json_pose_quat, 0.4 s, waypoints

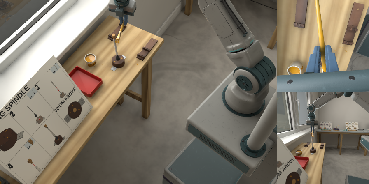R 678 29 179, 4 -7 -100, -89 -45 -1, 9. Base. Camera -137 807 1276, 38 -41 -83, -74 -68 -1
{"arm": {"position": [0.678, 0.029, 0.179], "rotation": [0.019, 0.850, -0.525, 0.037], "gripper": 0.009}, "base": [0.000, 0.000, 0.000]}

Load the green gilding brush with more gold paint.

{"arm": {"position": [0.678, 0.029, 0.183], "rotation": [0.018, 0.849, -0.526, 0.037], "gripper": 0.000}}
